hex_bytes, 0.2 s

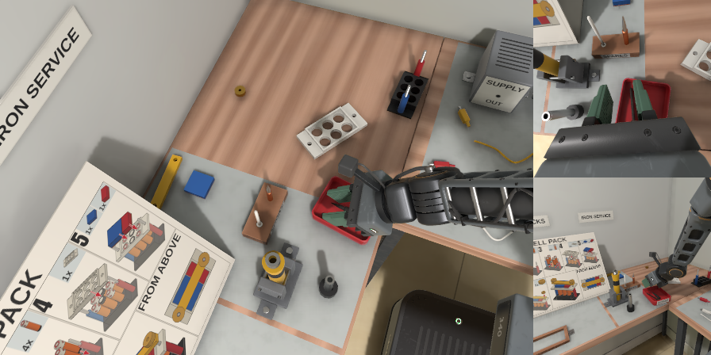R 66 739 272, -73 66 18, 24 0 97, 34. Camera 828, -7 91 41, 100 8 0

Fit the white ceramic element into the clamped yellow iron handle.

99A77D92A8BF861764A21
